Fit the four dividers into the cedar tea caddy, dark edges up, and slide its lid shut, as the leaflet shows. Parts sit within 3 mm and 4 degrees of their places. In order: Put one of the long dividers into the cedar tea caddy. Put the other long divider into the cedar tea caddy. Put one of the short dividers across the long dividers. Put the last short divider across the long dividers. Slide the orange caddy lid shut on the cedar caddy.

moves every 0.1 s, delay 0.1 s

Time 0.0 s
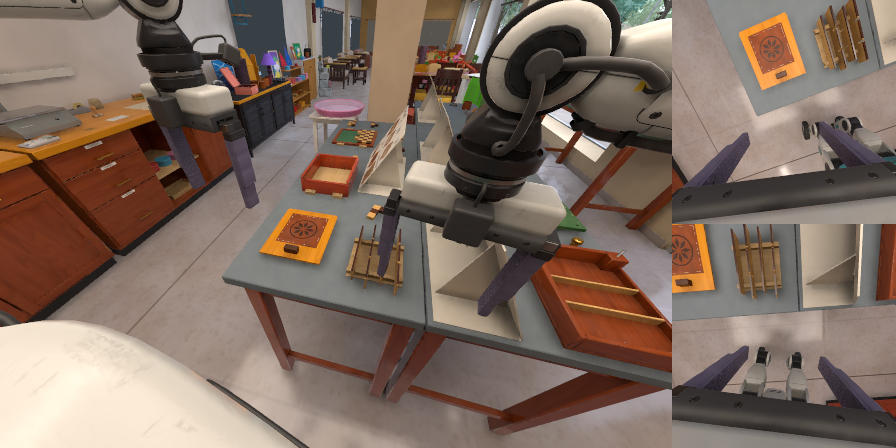C541 R535569296500600500589500455128e597511255 L449557339500600500589500455128e393492289 E527541

hold
B500500502
B500500507
B500500514
B500500521
L499500500 B500500528
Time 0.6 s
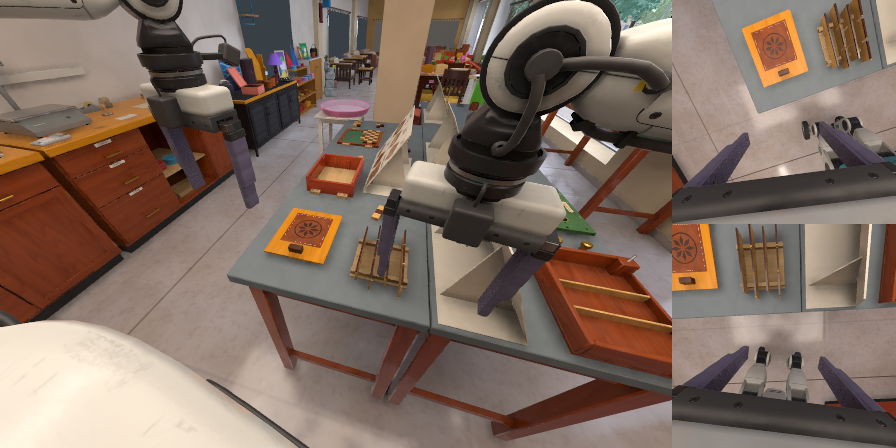C541 R535569296500600500589500455128e597511255 L449557339500600500589500455128e393492289 E527541

B500500534
R499500500 B500500540
B500500547
B500500553
L499500499 B500500557
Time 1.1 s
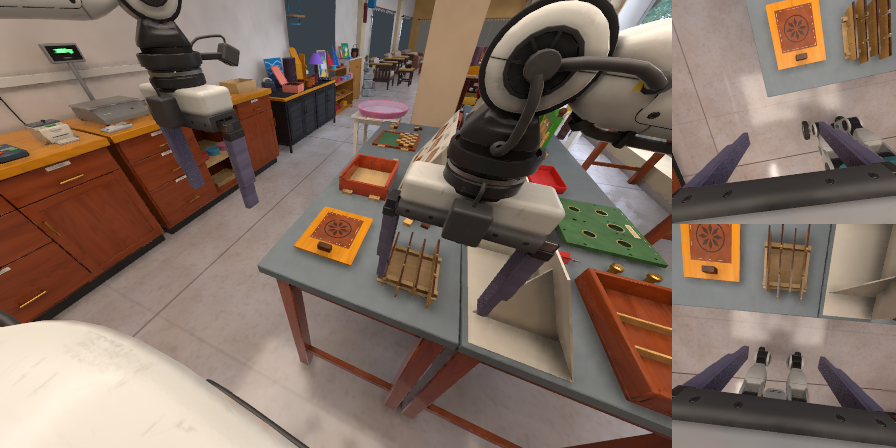C541 R535569296500600500589500455128e598511253 L449557339500600500589500455128e395492291 E527541

B500500562
B500500566
B500500570
B500500573
B500500577
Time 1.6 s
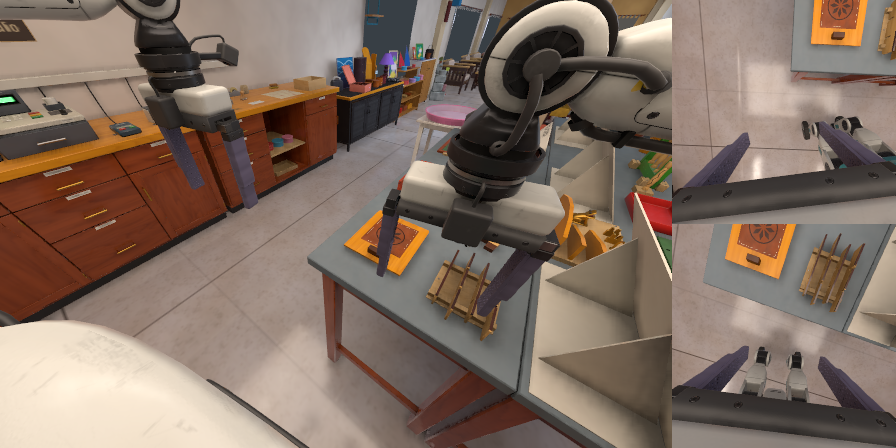C541 R535569296500600500589500455128e598511252 L449557338500600500589500455128e395493291 E527541

B500500579
R499500501 L499500500 B500500580
B500500581
R500500500 B500500582
B500500582
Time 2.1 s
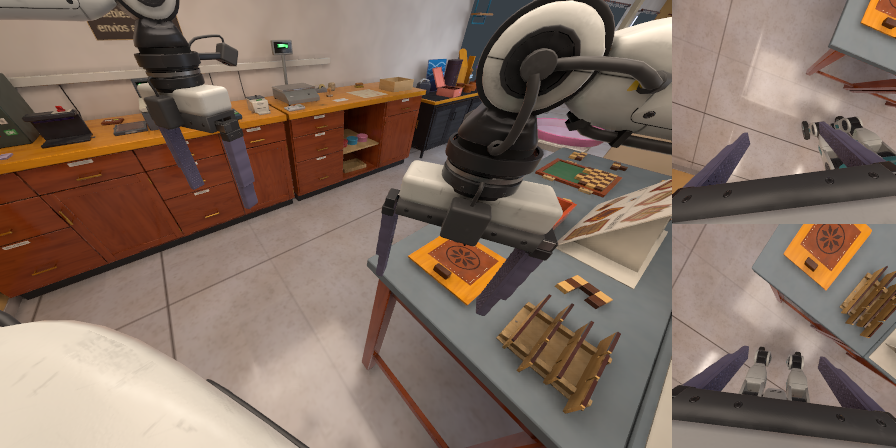C541 R535569297500600500589500455128e598511252 L449557338500600500589500455128e395493292 E527541

B500500581
B500500579
B500500577
B500500575
B500500572
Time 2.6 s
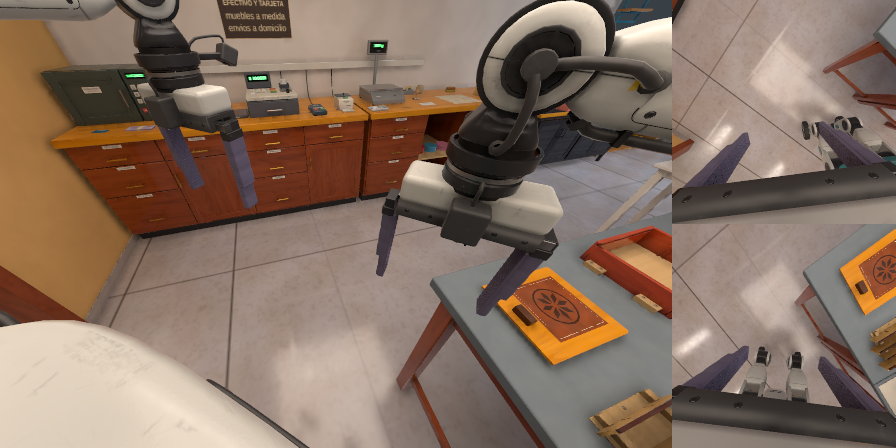C541 R535569297500600500589500455128e597511256 L449557338500600500589500455128e393493288 E527541

B500500569
B500500565
L501500500 B500500560
B500500554
B500500549
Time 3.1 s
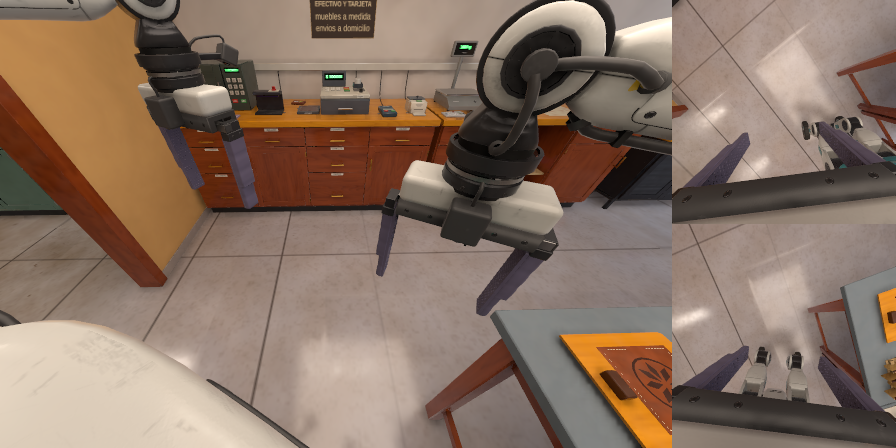C541 R535569297500600500589500455128e597511256 L449557338500600500589500455128e393493288 E527541

B500500544
B500500538
R501500499 B500500531
L501500500 B500500525
B500500518
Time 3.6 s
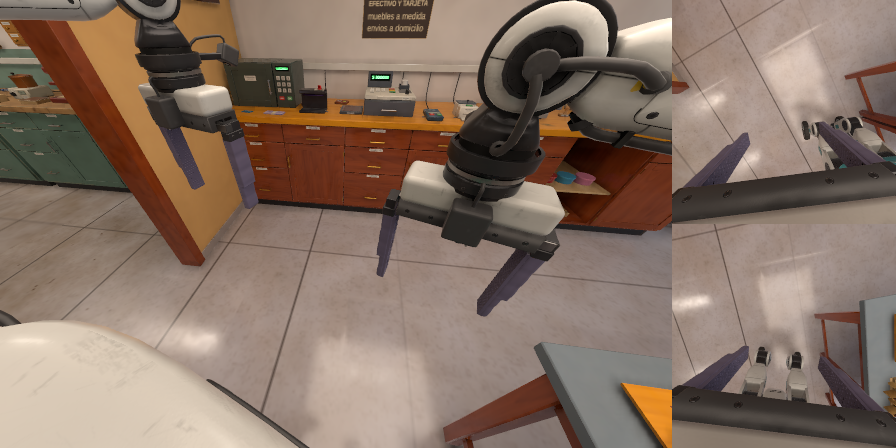C541 R535569296500600500589500455128e597511255 L449557338500600500589500455128e393492289 E527541

L501500501 B500500511
hold
R501500500 B504500500
B511500500
B519500501
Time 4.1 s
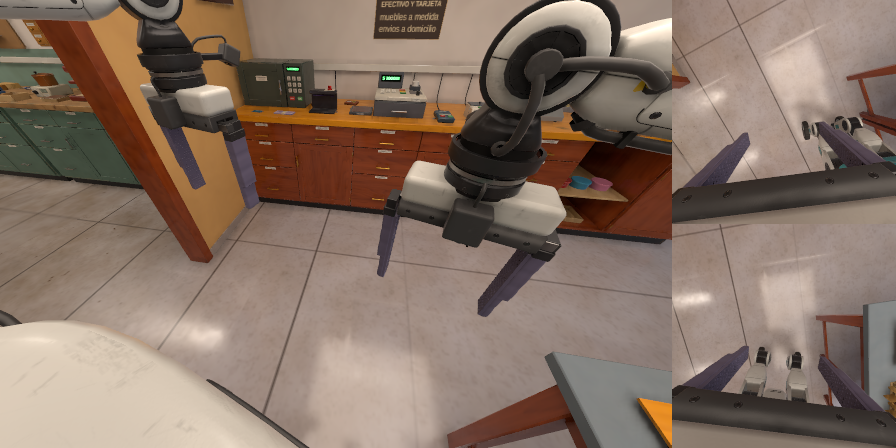C540 R535569297500600500589500455128e598511256 L449557339500600500589500455128e393492289 E527541

B526500501
B533500501
B540500501
B546500501
B551500501
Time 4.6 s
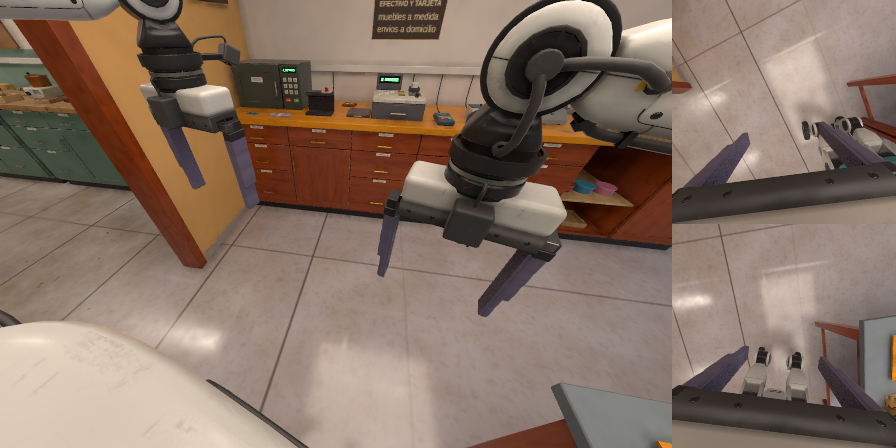C541 R535569296500600500589500455128e598511256 L449557339500600500589500455128e393492289 E527541

B556500501
B560500501
B563500501
B566500501
B568500502
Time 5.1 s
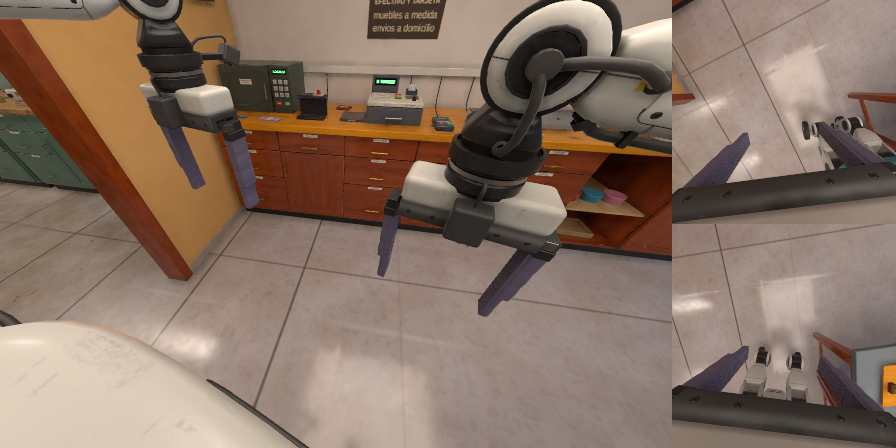C541 R535569296500600500589500455128e598511255 L449557339500600500589500455128e393492289 E527541

B570500502
L500500500 B570500502
B569500501
B567500501
B565500501
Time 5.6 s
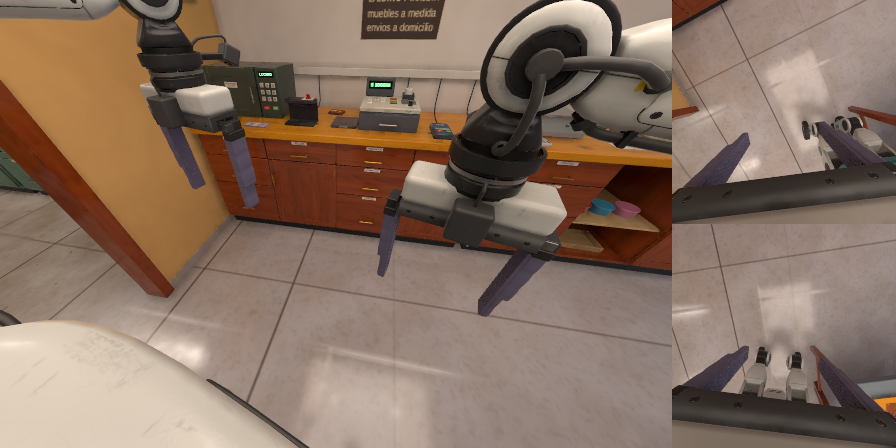C541 R535569296500600500589500455128e596511252 L449557339500600500589500455128e392492285 E527541

B562501502
B558501502
B553500501
B548499501
B543500501
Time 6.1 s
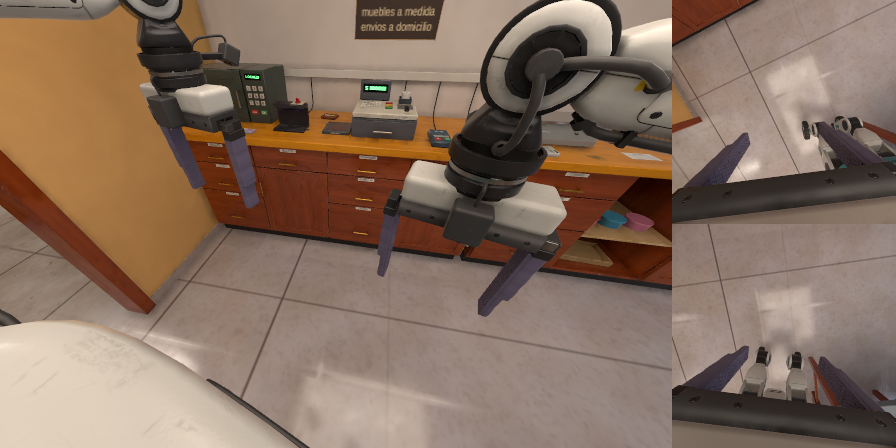C541 R535569296500600500589500455128e597511255 L449557339500600500589500455128e393492289 E527541

B537500501
B530500500
B522500500
B514500500
B507500500
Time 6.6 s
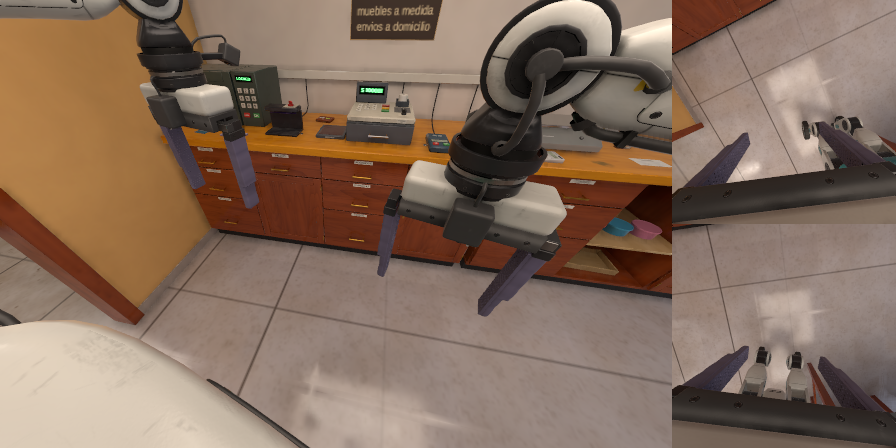C541 R535569296500600500589500455128e597511255 L449557339500600500589500455128e393492288 E527541

B503500499
B503500495
B506500490
B511500485
B515500480
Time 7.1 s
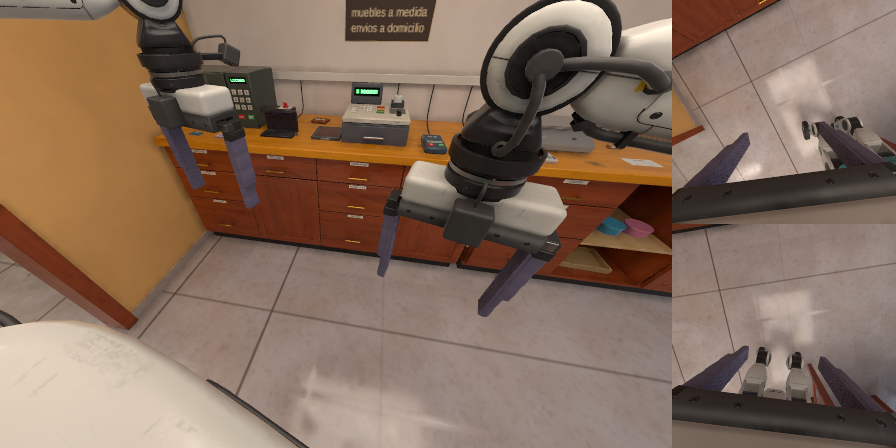C541 R535569296500600500589500455128e597511256 L449557339500600500589500455128e392492287 E527541

B517500476
L501500500 B520499471
B523499466
B526499461
L501500501 B529499457
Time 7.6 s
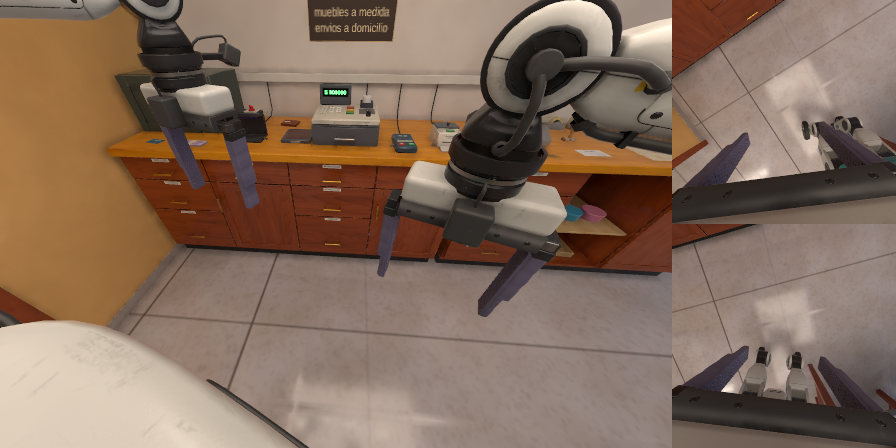C541 R535569296500600500589500455128e598511255 L449557339500600500589500455128e393492289 E527541

B532499453
R501500500 B535499449
B538498446
B540498442
L501500500 B542497438
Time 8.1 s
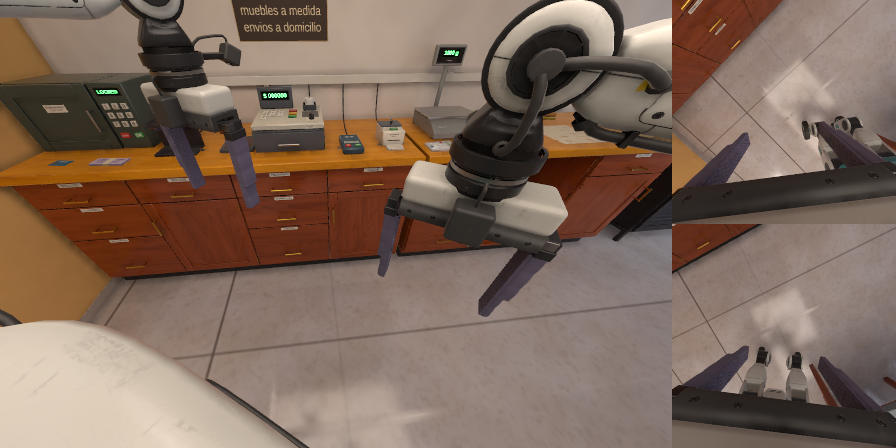C541 R535569296500600500589500455128e596511256 L450557339500600500589500455128e391492284 E527541

L501500500 B544497434
B546497432
B548497429
B550497427
L501500500 B552496424
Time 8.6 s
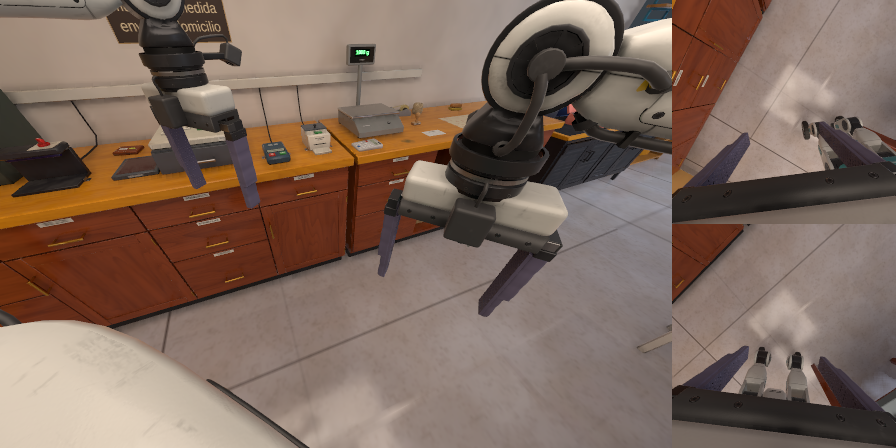C541 R535569296500600500589500455128e595511256 L450557339500600500589500455128e390492283 E527541

B553496422
B554496420
R501500499 B555496419
B556496418
B556496417
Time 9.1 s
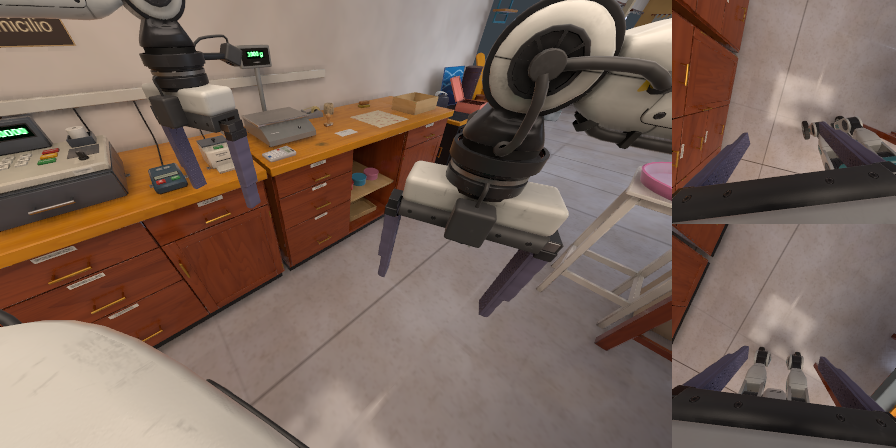C541 R536569296500600500589500455128e598511255 L450557339500600500589500455128e394492289 E527541

B557496416
B557495416
B557495416
B557496416
B557496417
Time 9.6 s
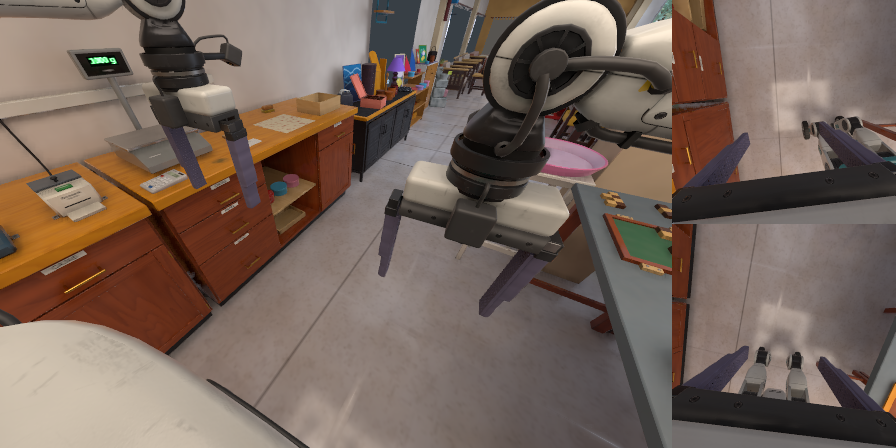C541 R536569296500600500589500455128e598511255 L450557339500600500589500455128e394492289 E527541

B556496418
B555496419
B554496420
B553496421
B552496423
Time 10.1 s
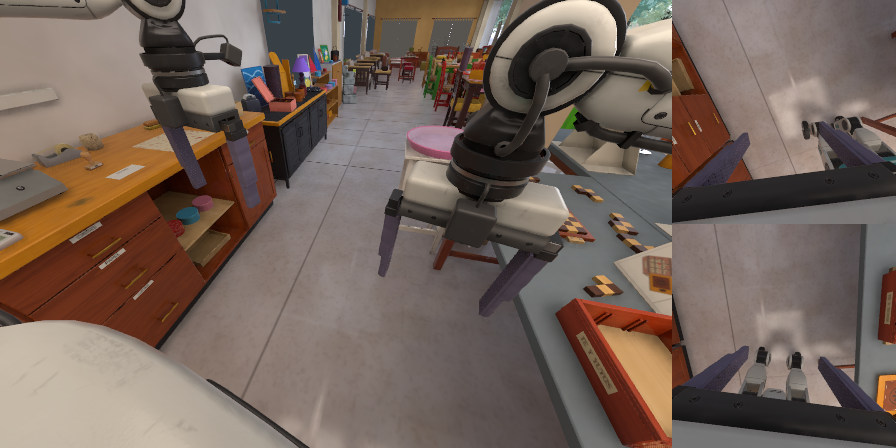C541 R536569296500600500589500455128e598511255 L450557339500600500589500455128e394492289 E527541

B550496426
B548497429
B547497431
B545497434
R500500500 B543498437
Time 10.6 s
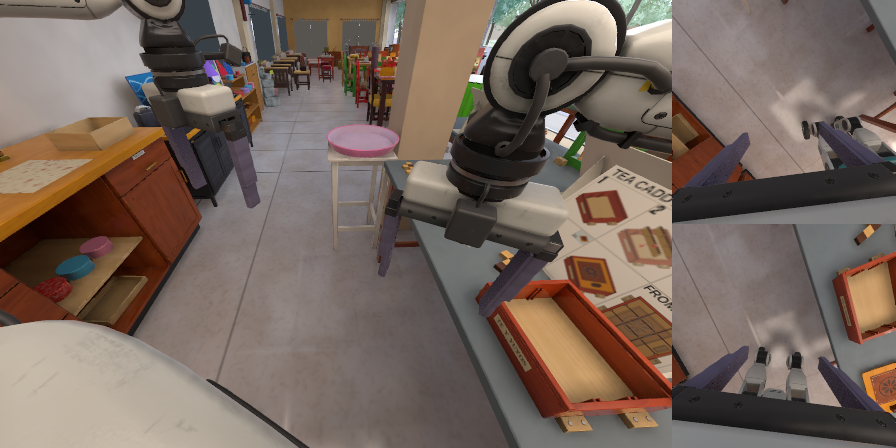C541 R536569296500600500589500455128e598511255 L450557339500600500589500455128e394492289 E527541

B540498441
B538498445
B535498448
R500500500 B532499452
B530499456
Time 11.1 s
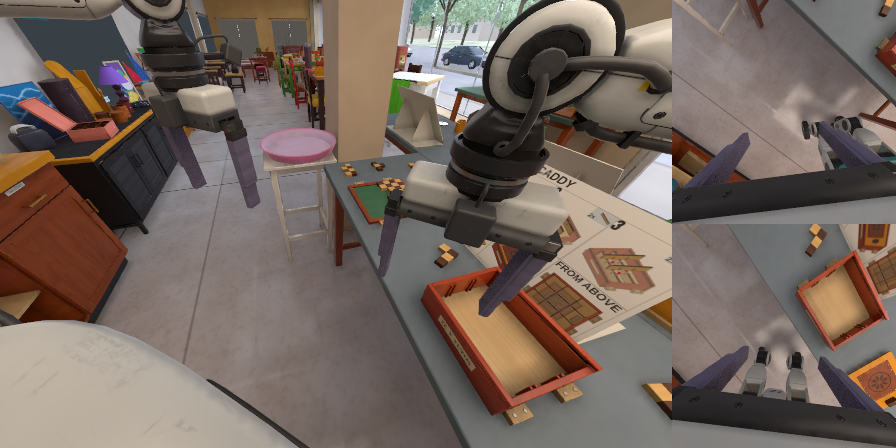C541 R535569296500600500589500455128e598511255 L450557339500600500589500455128e394492289 E527541

L499500499 B527499461
L499500500 B524499465
B520500469
B517500474
B514500479
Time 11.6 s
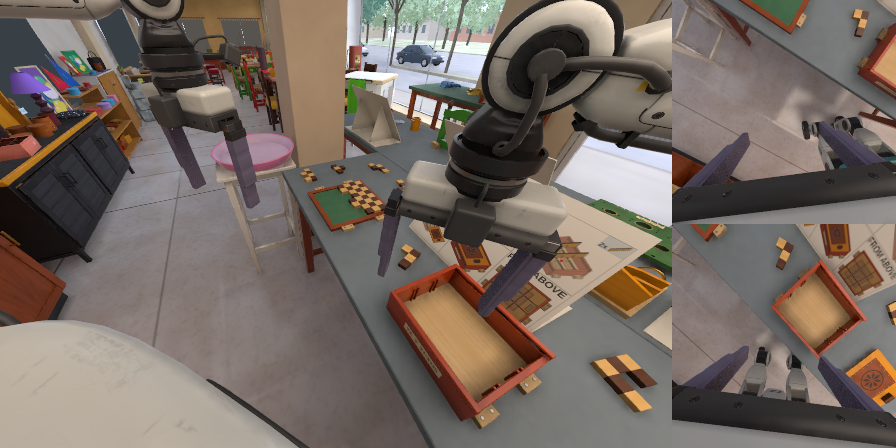C541 R535569296500600500589500455128e597511255 L450557339500600500589500455128e393492287 E527541

B511500484
R499500500 L499500499 B508500489
B505500494
hold
hold
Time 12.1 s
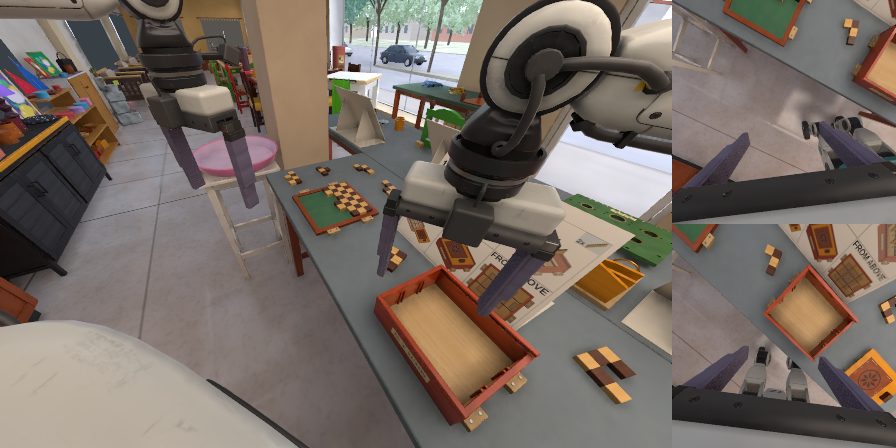C541 R535569296500600500589500455128e597511255 L449557339500600500589500455128e393492289 E527541

hold
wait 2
E495500
E476500
E446499
E413499
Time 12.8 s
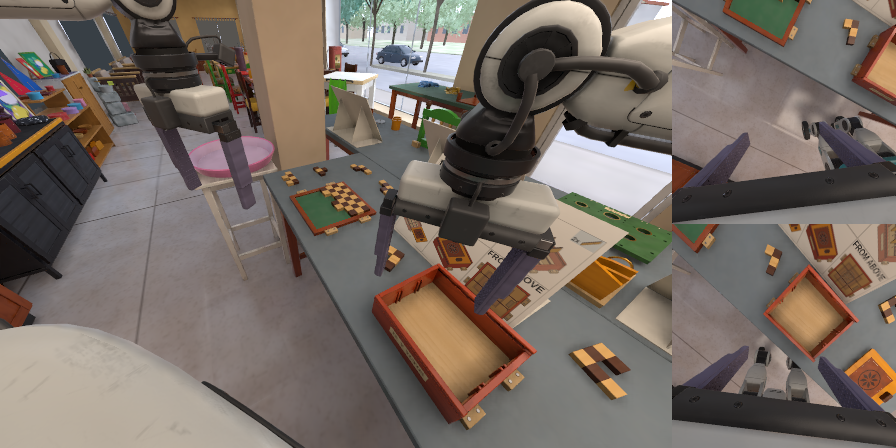C541 R531569298500600500592500460128e596511261 L443557336500600500591500460128e390492283 E524541

E385498
E370498
E368498
E380498
E405499
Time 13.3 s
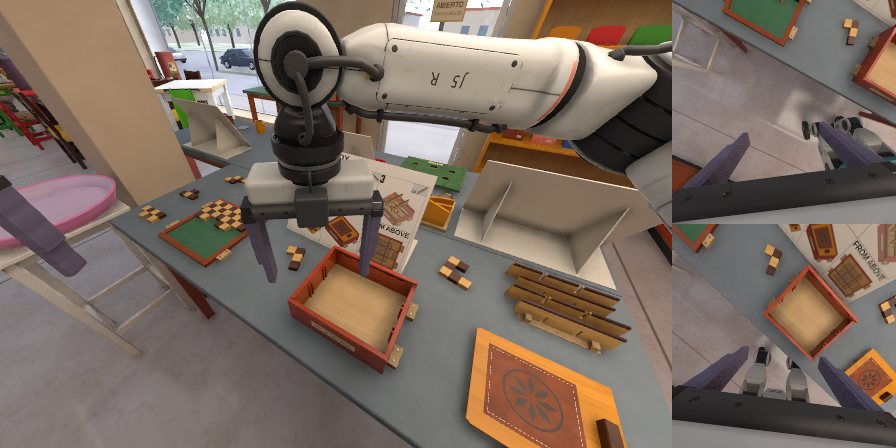C540 R484570302500600500597500522128e558511311 L391557280500600500598500522128e380492206 E487540

E440499
hold
hold
hold
hold
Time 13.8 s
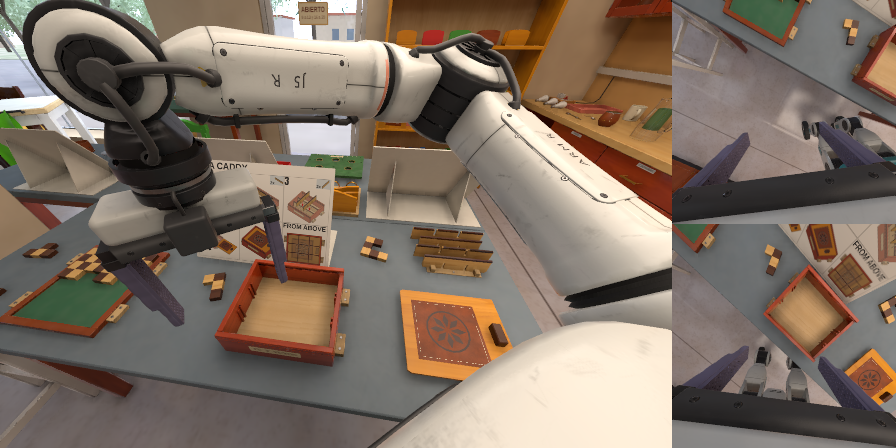C540 R465570295500600500588500548128e534511323 L382557248500600500588500547128e391493174 E471540

hold
hold
R507502504500504500460
R515505509500508500460
R524508514500512500460
R531510518500515500500
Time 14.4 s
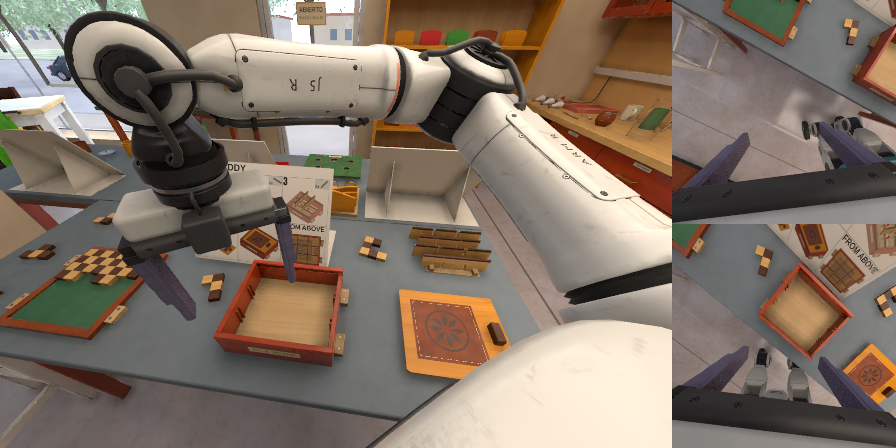C540 R471572299500600500593500537118e541512325 L382557248500600500588500548128e391493173 E471540

R535511520500517500460
R535511521500518499460
R535511520500518499460
R535511520500517499469e540507501
R535511520500517500500e540507498
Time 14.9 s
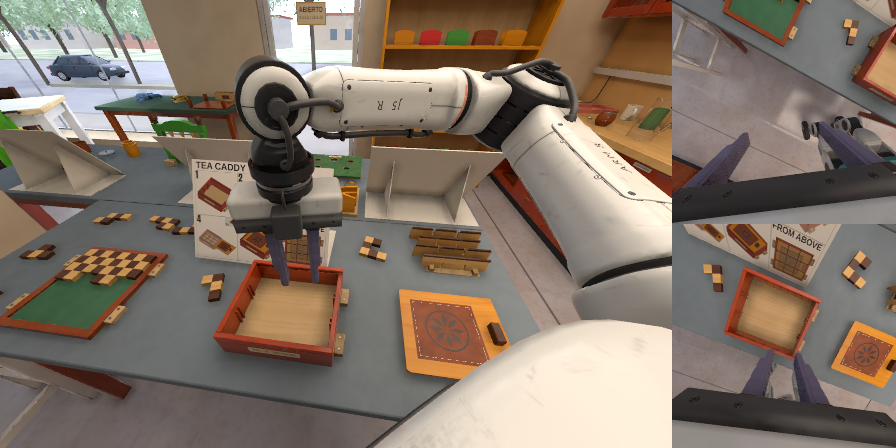C540 R493579311500600500600500501025e564517328 L382557248500600500588500548128e391493173 E471540

R535511521500518500500e539506495
R535511521500518499500
R535510520500517499500
R535511520500517499500
R535511520500518499500
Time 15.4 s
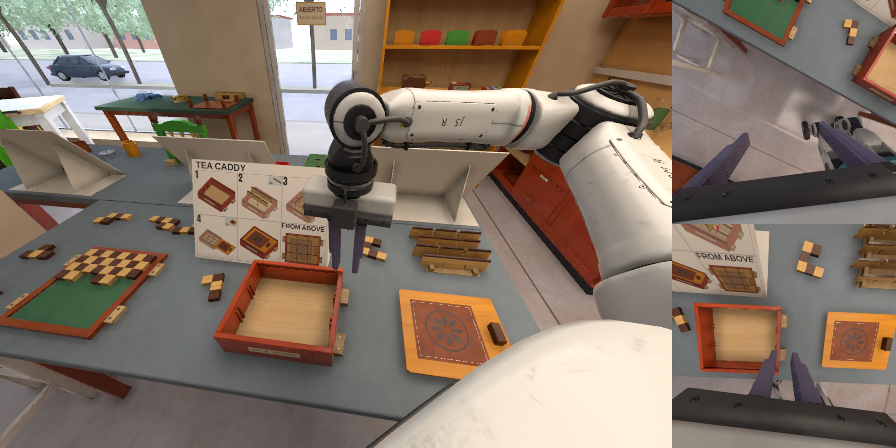C540 R512585322500600500594500467025e585522324 L382557248500600500588500548128e391493173 E471540

R535511521500518500500
R535512521500517500500
R535512520500517499500
R535511520501518499500
R535510521501518499500
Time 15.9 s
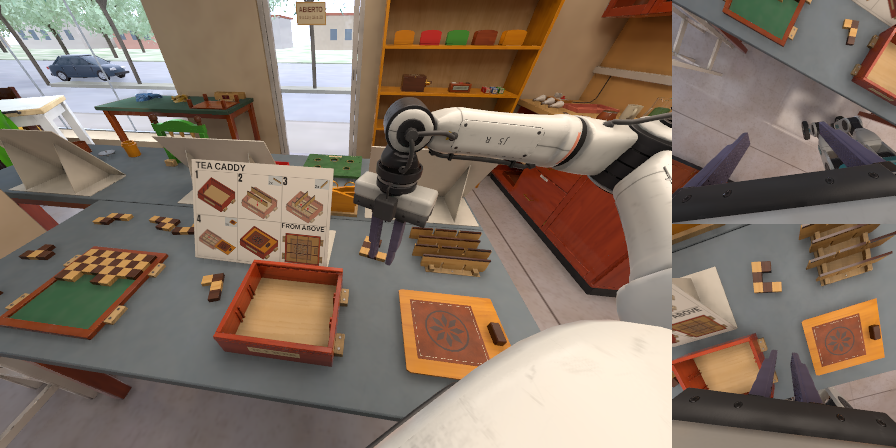C540 R530590333500600500580500440025e603529315 L382557248500600500588500548128e391493173 E471540

R535511520500517500500
R535511520500517500500
R535511521500518499500
R535511520500518499500
R535511520501517500500
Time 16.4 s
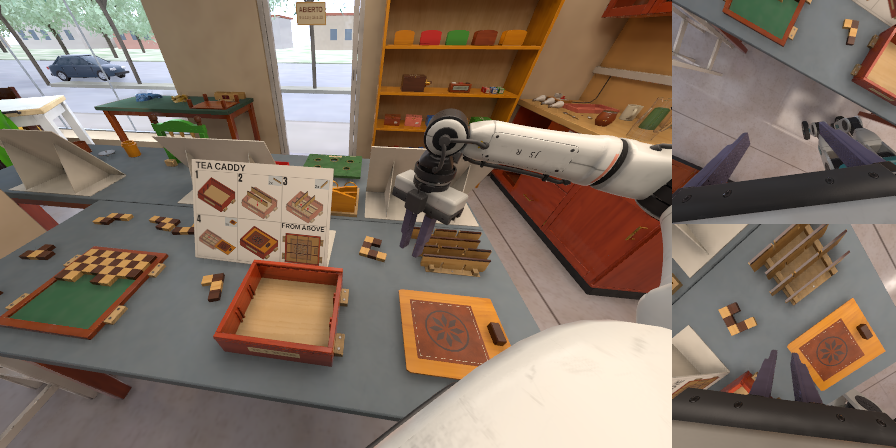C540 R551597345500600500552500415025e614534306 L382557248500600500588500548128e391493173 E471540

R535511520501517500500
R535511521500518499500
R535511521500518499500
R534511520501517500500
R535511520501517500500
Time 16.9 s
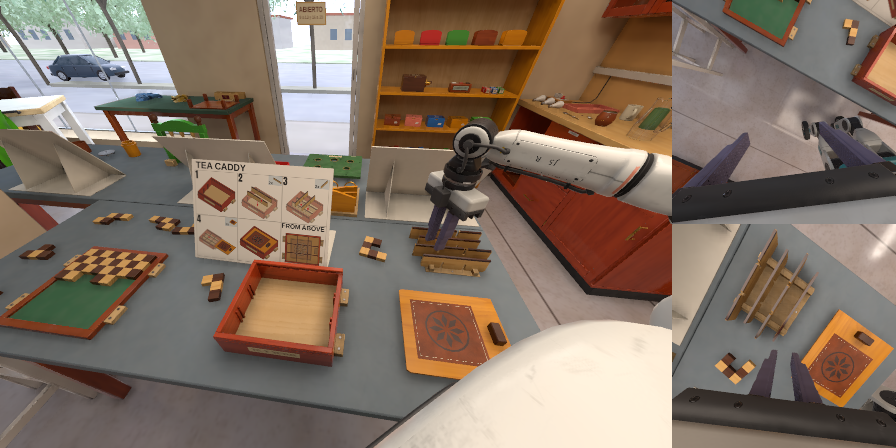C540 R569603355500600500524500403025e619536299 L382557248500600500588500548128e391493173 E471540

R535511521501518499500
R534511520500518499500
R533512519500516500500
R527516516501513500500
R520520512501510499500
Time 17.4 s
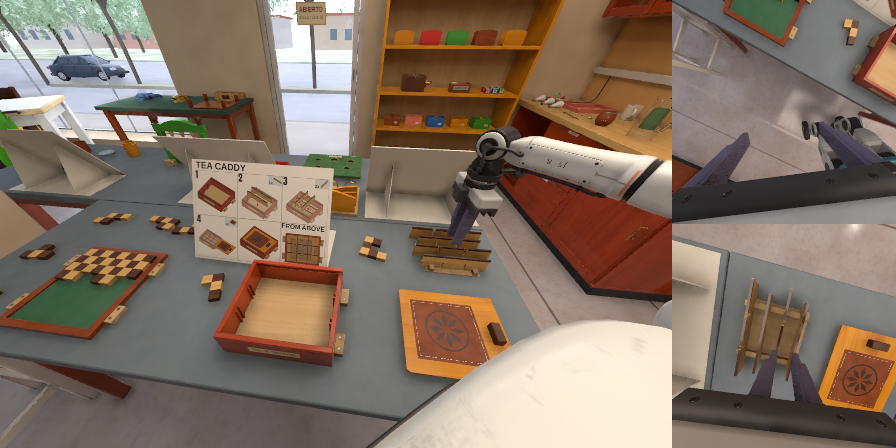C540 R588611366500600500490500400025e620537298 L382557248500600500588500548128e391493173 E471540

R510517507501506499500
R503512502
R500506500
hold
hold
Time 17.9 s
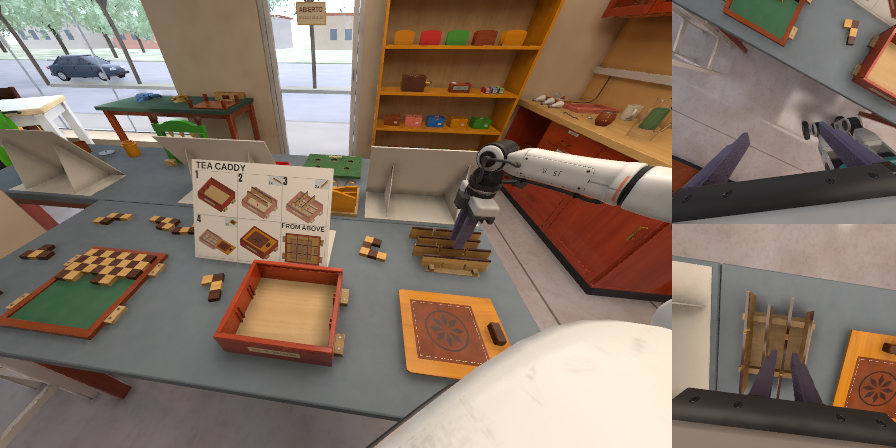C540 R590616367500600500487500401025e619538299 L382557248500600500588500548128e391493173 E471540

R500500500
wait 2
R499507500
R498514500
R498518500
R499518500
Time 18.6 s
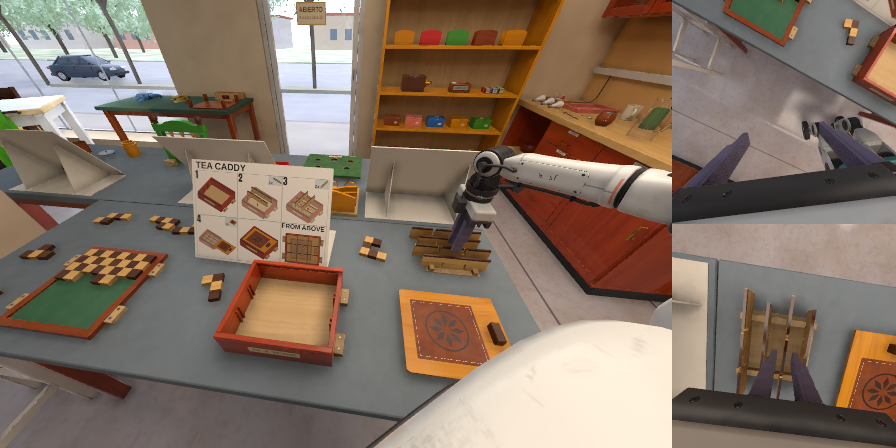C540 R589622367500600500487500401025e619538300 L382557248500600500588500548128e391492173 E471540

R500515500500500501500
R500511499
R500506500500500500500
hold
hold
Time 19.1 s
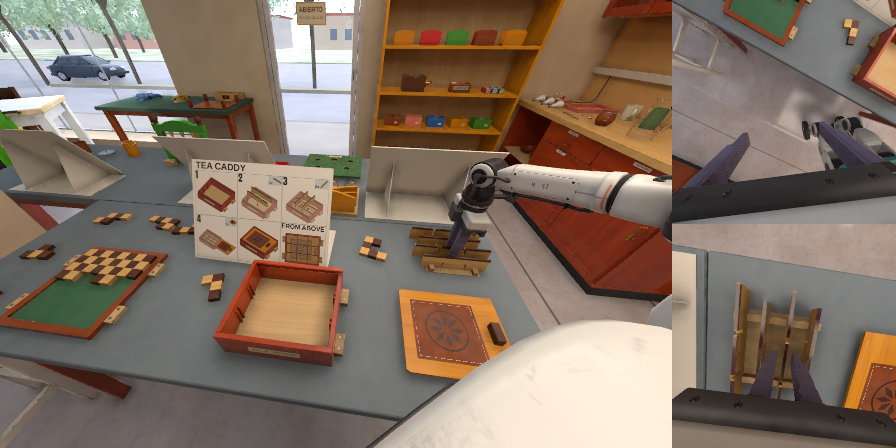C540 R589626367500600500487500401025e618539301 L382557248500600500588500548128e391493173 E471540

R500500500500500500475
hold
hold
hold
hold
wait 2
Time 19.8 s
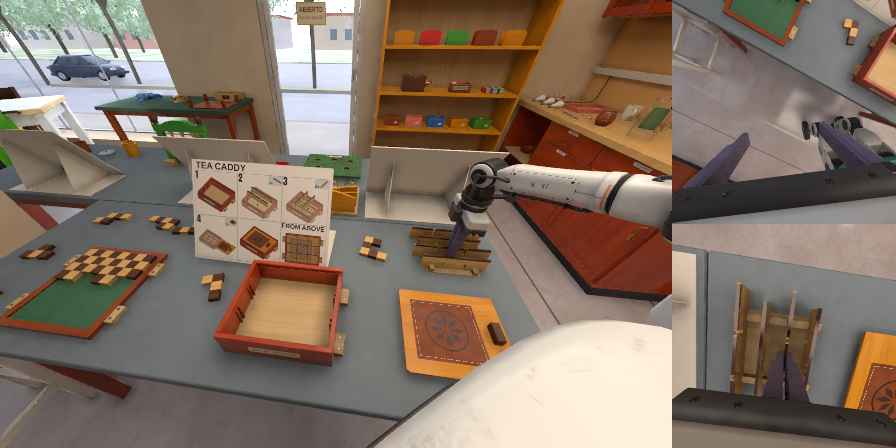C540 R589626367500600500487500401004e618539301 L382557248500600500588500548128e391493173 E471540

hold
R500490500
R500479500
R499468499
R496461498
R484462493
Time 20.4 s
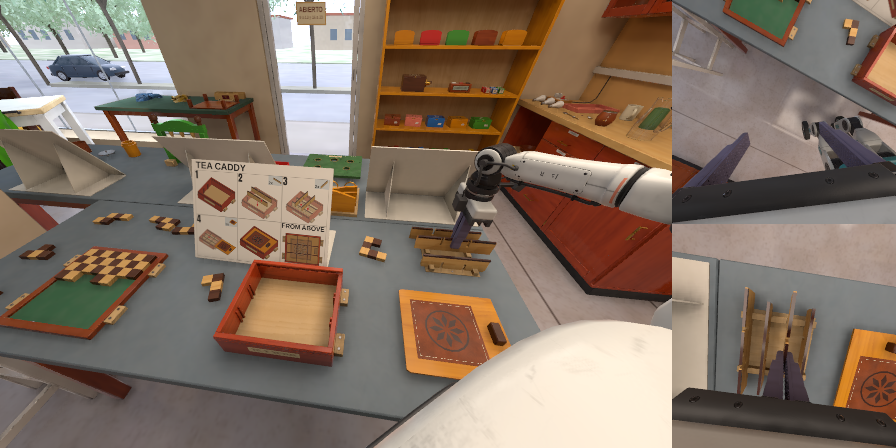C540 R588613367500600501487500401004e620537299 L382557248500600500588500548128e391493174 E471540

R471470487
R461483482
R455493480
R454498479
R454499479
